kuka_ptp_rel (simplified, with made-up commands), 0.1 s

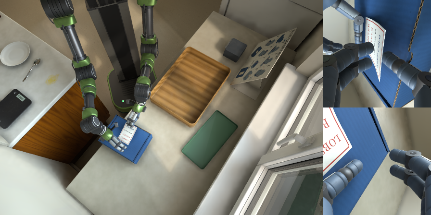R joints 2 28 78 19 -95 -26, 745 -134 921, 69 51 -51, 54 10 83, 35, tips 0 -28 146, 12 24 146, -12 24 146. L joints -21 17 96 8 -96 -25, 630 -57 922, 58 -62 -53, -36 39 -85, 10, tips 0 14 146, 12 -13 146, -12 -13 147. Torso joints 613. Base. Camera 1046 45 2120, -36 8 -93, 28 96 -3

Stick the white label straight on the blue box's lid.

R: PTP_REL {A1 -0.15, A2 -0.03, A3 0.41, A4 -0.01, A5 -0.28, A6 0.26}
R: GRIP(47.7)
L: PTP_REL {A1 -0.26, A2 0.58, A3 -0.81, A4 -0.09, A5 0.29, A6 0.20}
L: GRIP(10.2)
